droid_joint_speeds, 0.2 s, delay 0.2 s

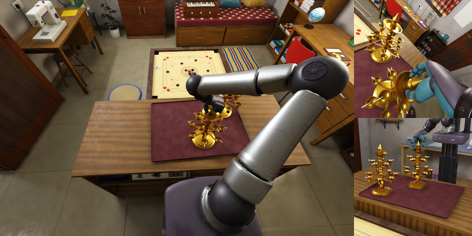R joints 44 49 65 111 97 -83 -42, 489 -78 1091, 0 1 -100, 15 -99 -1, 36, tips 15 21 124, 24 72 125, 6 72 125, -10 40 66, -22 39 59. Torso joints 841. Base. Head -6 54. Camera 15 146 1716, 58 -6 -81, -10 -100 0

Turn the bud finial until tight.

[0.91, 0.10, 0.29, 0.25, -0.49, 1.36, -1.92, 0.84, -0.001, 0.061, 0.000, 0.000, -0.055, 0.000, 0.000, -0.054, 0.000, 0.000, 0.000, 0.000, 0.000, 0.000, 0.000, 0.000, 0.000, 0.000, 0.00, 0.00, 0.00]
